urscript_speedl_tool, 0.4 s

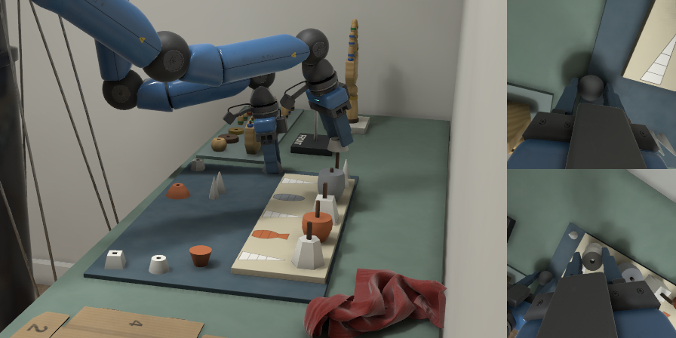R 198 488 1665, 34 93 17, 46 0 -89, 39. L 56 597 1794, 17 99 -3, -13 -1 -99, 50. Base. Camera 1382, 0 32 95, 100 -1 0

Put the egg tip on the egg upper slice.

speedl(in_tool([-0.013, 0.000, 0.039, 0.00, 0.00, 0.00]), a=5) # right
rq_move(166) # right
speedl(in_tool([0.001, -0.008, 0.001, -0.47, -0.02, 0.09]), a=5) # left
rq_move(80) # left
set_base([0.000, 0.000, 0.000])
